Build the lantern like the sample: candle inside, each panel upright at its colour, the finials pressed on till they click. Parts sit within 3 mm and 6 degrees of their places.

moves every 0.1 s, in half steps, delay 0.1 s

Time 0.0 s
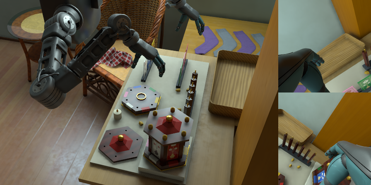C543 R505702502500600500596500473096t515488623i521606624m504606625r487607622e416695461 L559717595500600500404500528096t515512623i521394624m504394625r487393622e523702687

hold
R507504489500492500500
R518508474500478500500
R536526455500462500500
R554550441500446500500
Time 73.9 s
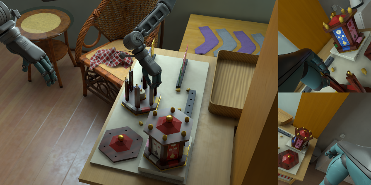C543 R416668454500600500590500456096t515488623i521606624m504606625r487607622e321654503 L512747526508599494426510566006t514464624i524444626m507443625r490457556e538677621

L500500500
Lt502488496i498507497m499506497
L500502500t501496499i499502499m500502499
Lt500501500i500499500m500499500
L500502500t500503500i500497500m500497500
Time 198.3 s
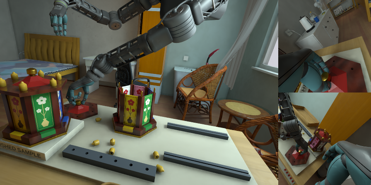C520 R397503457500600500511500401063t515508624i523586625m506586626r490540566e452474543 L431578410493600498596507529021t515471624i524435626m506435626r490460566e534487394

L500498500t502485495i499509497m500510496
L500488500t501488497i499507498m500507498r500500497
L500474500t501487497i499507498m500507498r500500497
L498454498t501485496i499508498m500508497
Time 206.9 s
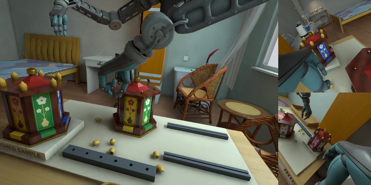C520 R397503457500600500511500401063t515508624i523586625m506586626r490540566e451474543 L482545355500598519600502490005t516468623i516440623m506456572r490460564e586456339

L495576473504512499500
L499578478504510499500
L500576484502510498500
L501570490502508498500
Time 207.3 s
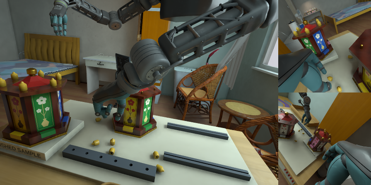C520 R397503457500600500511500401063t515508624i523586625m506586626r490540566e451474543 L481561349502597523598502482014t515474625i515434625m506456574r490460566e579470345

L501556496502506498500
L502542500500506498500e471522522
L502526500e480510514
L500510498e491504505
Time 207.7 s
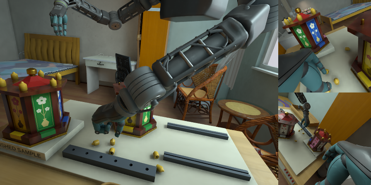C520 R397503457500600500511500401063t515508624i523586625m506586626r490540566e452474543 L481574348505597525597501477014t515474625i515433625m506456574r490460566e572478352

L502502500500500500500e498502500
hold
hold
L499504510
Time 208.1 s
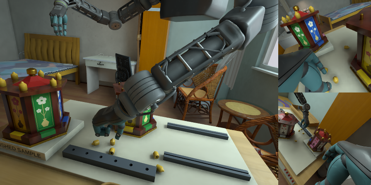C520 R397503457500600500511500401063t515508624i523586625m506586626r490540566e452474543 L481575348505597525597501476014t515474625i515433625m506456574r490460566e571479353

L497510522
L499514520
L501516510
L501518504
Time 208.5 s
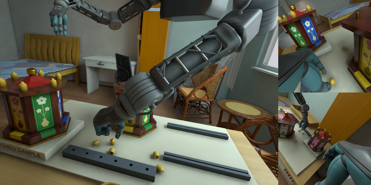C520 R397503457500600500511500401063t515508624i523586625m506586626r490540566e452474543 L481577351505597525597501476014t515474625i515433625m506456574r490460566e571480354

L501520506
L503528508
L503534508
L503526508
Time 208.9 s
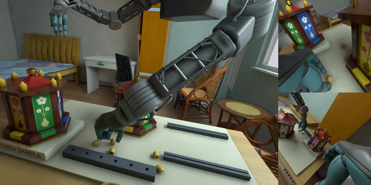C520 R397503457500600500511500401063t515508624i523586625m506586626r490540566e452474543 L482583353505597525597501476014t515474625i515433625m506456574r490460566e570483356

hold
L500500498500500500500
hold
Lt500493500i500505500
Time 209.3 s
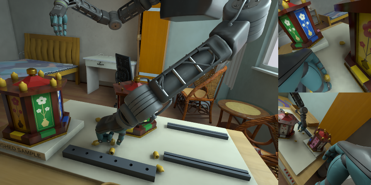C520 R397503457500600500511500401063t515508624i523586625m506586626r490540566e452474543 L482585353505597525597501476014t515474625i515433625m506456574r490460566e568485359

L498500500
L498502498t500493500i500505500
Lt500494500i500506500
Lt500497499i500503499
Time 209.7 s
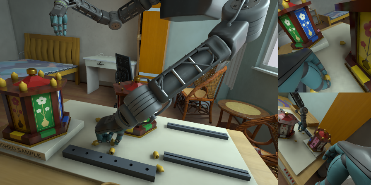C520 R397503457500600500511500401063t515508624i523586625m506586626r490540566e452474543 L482585353505597525597501476006t515468625i515438626m506456574r490460566e568485359

Lt501492497i501508497m500500498r500500498
Lt501487495i502513495m500500497r500500497
Lt501485495i502514495m500500497
L500498500m500500497r500500497
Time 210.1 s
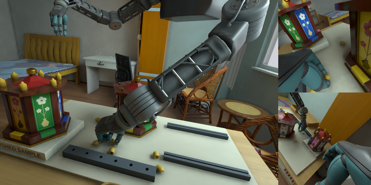C520 R397503457500600500511500401063t515508624i523586625m506586626r490540566e452474543 L482585353505597525597501476004t515467624i515439625m506456572r490460564e568485359

L501490494m500500497r500500497
L500478488t502486496m500500497
L497460479500502500500m500500497r500500497
L493444473500506500500
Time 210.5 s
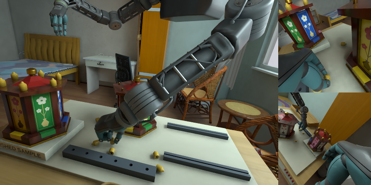C520 R397503457500600500511500401063t515508624i523586625m506586626r490540566e452474543 L482582352505597525597501476004t515466624i515439625m506456568r490460561e569484358

L490420466500516500500m500500497r500499497e500456466
L486400466502526500500e490446466
L480392481502540500500m500500497r500499498
L481398508500552498500
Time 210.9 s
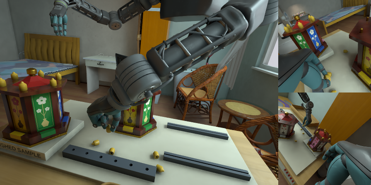C520 R397503457500600500511500401063t515508624i523586625m506586626r490540566e452474543 L480563345508597524592501462004t515466624i515439625m506456565r490459558e569475351

L484408546500554498500
L495418574500546500500m500499499r500499499
L511428590500528500500e528464473
L524438598e546464470
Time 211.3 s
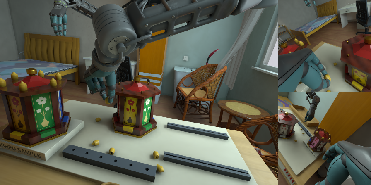C520 R397503457500600500511500401063t515508624i523586625m506586626r490540566e452474543 L478544356516597518573501432004t515466624i515439625m506455563r490458556e566467347

L531452591e549472476
L534468577e542482483
L528492550
L517514526
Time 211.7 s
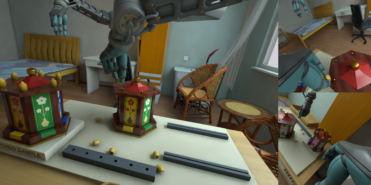C520 R397503457500600500511500401063t515508624i523586625m506586626r490540566e452474543 L485535374517597518572500430004t515466624i515439625m507455563r490458556e576460342

L507516511
hold
hold
hold
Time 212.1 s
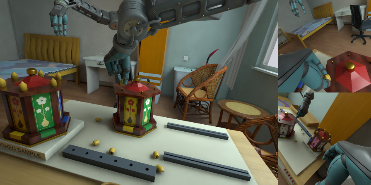C520 R397503457500600500511500401063t515508624i523586625m506586626r490540566e452474543 L486537376517597518572500431004t515466624i515439625m507455563r490458556e577461342

L500504498505500505500
L500506498509500509500
L500508498
L498506500501500504500
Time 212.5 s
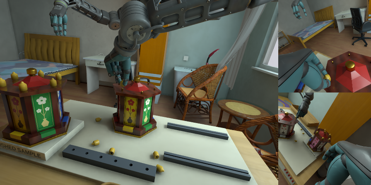C520 R397503457500600500511500401063t515508624i523586625m506586626r490540566e452474543 L486538376513597522572506431004t515466624i515439625m507455563r490458556e579462342

L498506500
hold
hold
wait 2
L500500502498500500500
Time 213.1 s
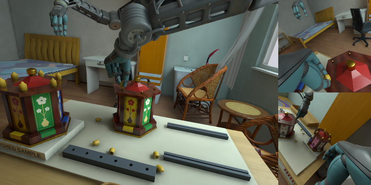C520 R397503457500600500511500401063t515508624i523586625m506586626r490540566e452474543 L486539376512597522572507431004t515466624i515439625m507455563r490458556e579463343

L500506502
L500510500
L502512500
L500510500
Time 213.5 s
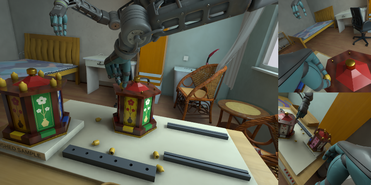C520 R397503457500600500511500401063t515508624i523586625m506586626r490540566e452474543 L486540376512597521572506431004t515466624i515439625m507455563r490458556e579464343

L500506500
hold
L500500500
hold
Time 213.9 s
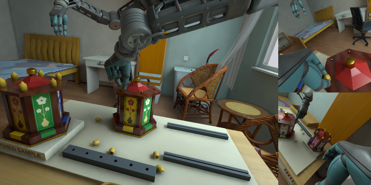C520 R397503457500600500511500401063t515508624i523586625m506586626r490540566e452474543 L486541376512597522572506431004t515466624i515439625m507455563r490458556e578464343

Lt502489497i502510497r500499500
Lt500496499i500503499r500499500
L500502500t500501500i500499500r500501500
Lt500503500i500497500r500501500
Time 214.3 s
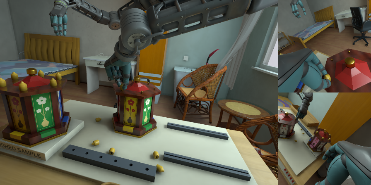C520 R397503457500600500511500401063t515508624i523586625m506586626r490540566e452474543 L486542376512597521572506431005t515467625i515439625m507455563r490457556e578464343

Lt500505500i500495500
Lt500507500i500494500m500502503r500501504
L500496500t500505500i499497500m500501504r500502506
L498478498t500502500m500502508r500501508
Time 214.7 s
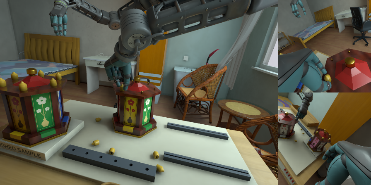C520 R397503457500600500511500401063t515508624i523586625m506586626r490540566e452474543 L486542376512597522572506431014t515473625i515433625m507456565r490459558e578464343

L499460494498500500500m500500506
L505464491487500508500m500500505r500500504
L517480494474500515500e536468485
L527498495472500517500m500500502e544468486
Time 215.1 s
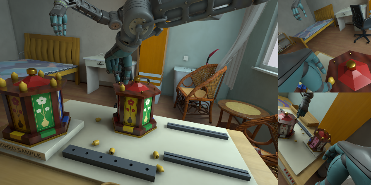C520 R397503457500600500511500401063t515508624i523586625m506586626r490540566e452474543 L486535374508599515572504430015t515474625i515432625m507457572r490460565e581461342

L525508495476500515500m500500502
L514508498485500510500
hold
hold
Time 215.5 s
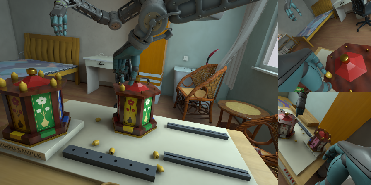C520 R397503457500600500511500401063t515508624i523586625m506586626r490540566e452474543 L490536373499600499572500430014t515474625i515433625m507457574r490460566e588457339

hold
L502504498
L502506498502498500500
L502506500
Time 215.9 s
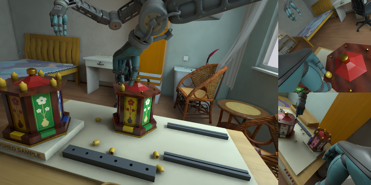C520 R397503457500600500511500401063t515508624i523586625m506586626r490540566e452474543 L490537373499600500572500430014t515474625i515433625m507457574r490460566e589457339

L500506500
L502510500498500498500
L504514501
L508520501
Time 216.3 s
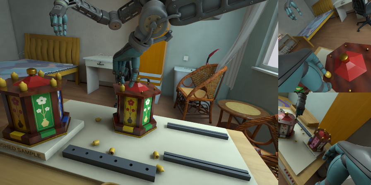C520 R397502457500600500511500401063t515508624i523586625m506586626r490540566e452474543 L490538373499600500572500431014t515474625i515434625m507457574r490460566e589457340

L510526501499502496500i500498501
L514532502499502494500
L516536502497500492500i500495502
L520542503
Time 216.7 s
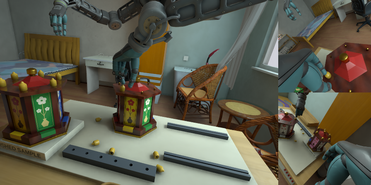C520 R397502457500600500511500401063t515508624i523586625m506586626r490540566e452474543 L490538373499600500572501430012t515474625i516437624m507457574r490460566e588458340

L522548503497500492500i499493503
L522548501i499491503
Li499490503
Li498488504
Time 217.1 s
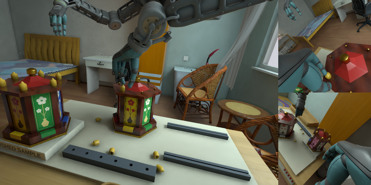C520 R397502457500600500511500401063t515508624i523586625m506586626r490540566e452474543 L490538373499600501572501431011t515474625i516438623m507457574r490460566e588458340

L524548501i498487504
L522546501i498486504
L518534500497500494500i498485504
L512520500497500496500i499485503
L506506501498500498500i499486502
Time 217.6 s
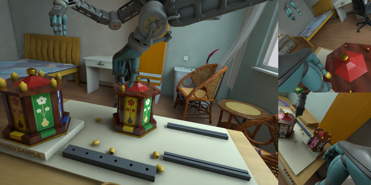C520 R397503456500600500511500401063t515508624i523586625m506586626r490540566e452474543 L490538373499600501572501431013t515474625i515435625m507457574r490460566e589458340

L500494500
L498488502498500500500
L494484501i500506499
L491492507i501510498
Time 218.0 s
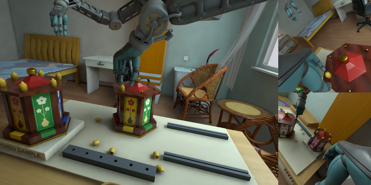C520 R397503457500600500511500401063t515508624i523586625m506586626r490540566e451474543 L490536373499600500572501431020t515474625i514422627m507457574r490460566e589457340

L484502516i501509498
L482510516
L486514512e480502501
L493520507i500501500
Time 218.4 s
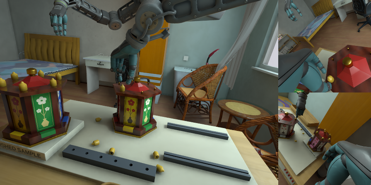C520 R397502457500600500511500401063t515508624i523586625m506586626r490540566e451474543 L488536375499600500572501431015t515474625i515432625m507457574r490460566e586458340

L498524502
L502524500
L500518500
hold
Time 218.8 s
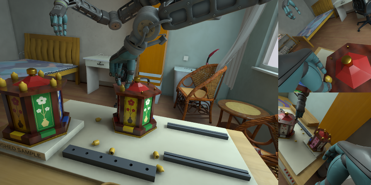C520 R397503457500600500511500401063t515508624i523586625m506586626r490540566e451474543 L487541376499600500572501431014t515474625i515432625m507457574r490460566e584459340

L500504500
hold
hold
Lt500494500i500505500
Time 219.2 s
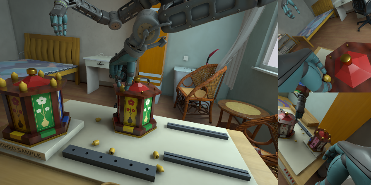C520 R397503457500600500511500401063t515508624i523586625m506586626r490540566e451474543 L487542376499600500572501431014t515474625i515432625m507457574r490460566e584460341

L500502498
Li500505500
Lt500495500i500505500
Lt500495500i500505500
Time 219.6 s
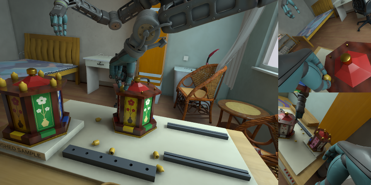C520 R397503457500600500511500401063t515508624i523586625m506586626r490540566e452474543 L487542376499600500572501431007t515468625i515437626m507457574r490460566e584460341

Lt500499499i500502499
Lt501494498i501507498m500500499r500500499
L502500500t501488496i502512496m500500497r500500497
L502498500t501485495i502514495
L500496500m500500497r500500497
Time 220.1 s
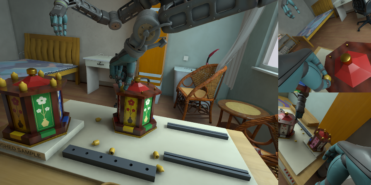C520 R397503457500600500511500401063t515508624i523586625m506586626r490540566e452474543 L487542376499600500572501431004t515467624i515439625m507456572r490460564e584460341

L498494500i502514495m500500497r500500497
L498494500m500500497
L500496498m500500497r500500497
hold
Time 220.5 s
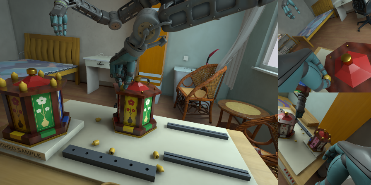C520 R397503457500600500511500401063t515508624i523586625m506586626r490540566e452474543 L487541376499600500572501431004t515466624i515439625m507456569r490460561e584460341

L500498500m500500497r500499497
hold
L500500500t501489497i502511497
L500504500t500496499i500504499m500500501r500501501
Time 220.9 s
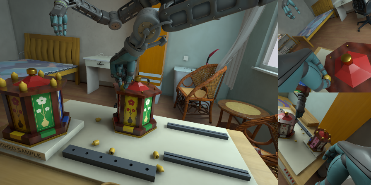C520 R397503457500600500511500401063t515508624i523586625m506586626r490540566e452474543 L487541376499600500572501431004t515466624i515439625m507456566r490459557e584460341

L500506500t500501500i500499500m500500502
L500506500t500503500i500497500
Lt500505500i500495500
Lt500510500i499491500m500500502r500500504
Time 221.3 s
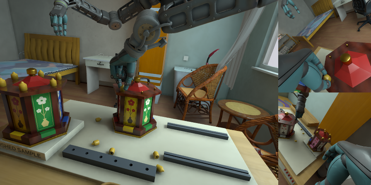C520 R397503457500600500511500401063t515508624i523586625m506586626r490540566e452474543 L487542376499600500572501431007t515469624i515437626m507456567r490460558e584460341

L500496500t500508500m499500505r500500505
L500478500i500496500m499500505r500500505
L500460498500502500500m500501503r500500504
L504452486500508500500m500500502
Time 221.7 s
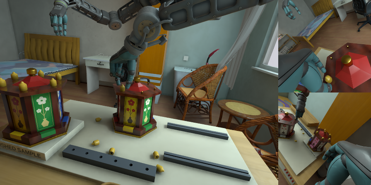C520 R397503457500600500511500401063t515508624i523586625m506586626r490540566e452474543 L487539376499600500572501431020t515477624i515429626m506457572r490460564e585459340

L507456475500518500500m500500502
L519476446500528498500
L530502421500538498500
L542528409500544500500e496506501
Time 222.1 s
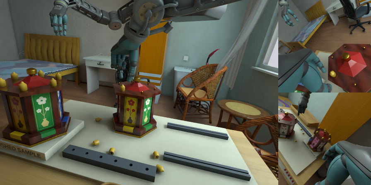C520 R397503457500600500511500401063t515508624i523586625m506586626r490540566e452474543 L490532367499600500560500420020t515478624i515429626m506457574r490460566e587456339

L550546406500546500500e487512504
L558558411500546500500e485522508
L564568424500546500500e483524510
L568580444500538500500e487526510
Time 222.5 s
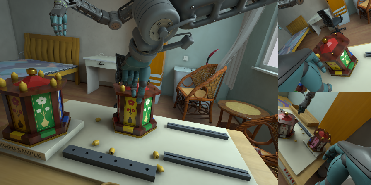C520 R397503457500600500511500401063t515508624i523586625m506586626r490540566e452474543 L501543348499600501530501404020t515478624i515429626m506457574r490460566e586459340

L567590462498528500500
L557602483498516500500
L540606499
L522590505
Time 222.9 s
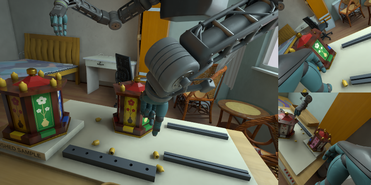C520 R397503457500600500511500401063t515508624i523586625m506586626r490540566e452474543 L514563341499600501512501401020t515478624i515429626m506457574r490460566e583467344

L510566503
L502534498
L500510500
L500500500
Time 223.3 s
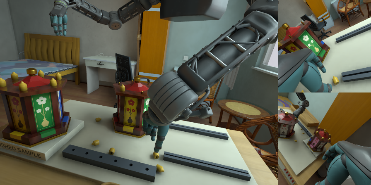C520 R397503457500600500511500401063t515508624i523586625m506586626r490540566e452474543 L516575342499600501513501401020t515478624i515429626m506457574r490460566e579474348

hold
L502502500
L510508503500496500500
L517514506500494500500e513496496
L513516506e504500499
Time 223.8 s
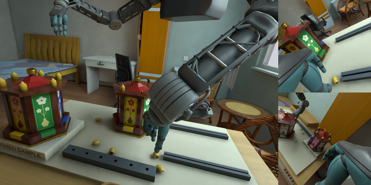C520 R397503457500600500511500401063t515508624i523586625m506586626r490540566e452474543 L517576342499600501514501401020t515478624i515429626m506457574r490460566e580475348

L502516500
L500518500
L500520502
L500528500
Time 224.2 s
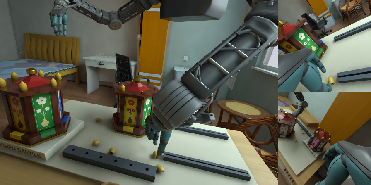C520 R397503457500600500511500401063t515508624i523586625m506586626r490540566e452474543 L519580342499600501515501401020t515478624i515429626m506457574r490460566e580476349

L500536500
L500526502
hold
L500500498
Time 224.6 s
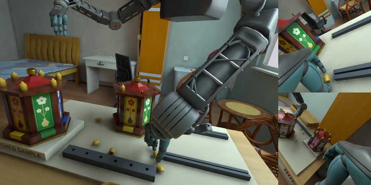C520 R397503457500600500511500401063t515508624i523586625m506586626r490540566e452474543 L519586343499600501515501401020t515478624i515429626m506457574r490460566e576480352

hold
Lt501495500i500506500
L498502500
L498502498500498500500t500495500i500506500
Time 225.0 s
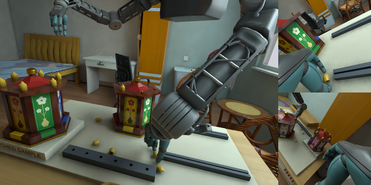C520 R397503457500600500511500401063t515508624i523586625m506586626r490540566e452474543 L519586343499600501515501401018t515477624i515430626m506457574r490460566e576480352

Lt500496500i500506500
Lt500496500i500506500
Lt500501500i500502499
Lt500495499i501507498m500500499
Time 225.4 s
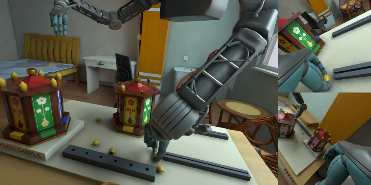C520 R397503457500600500511500401063t515508624i523586625m506586626r490540566e452474543 L518586342499600501516501401010t515472625i515436626m506457574r490460566e576480353

Lt501489497i502511496m500500497r500500497
Lt501484496i502514496
Lm500500497r500500497
Lt501485496m500500497r500500497
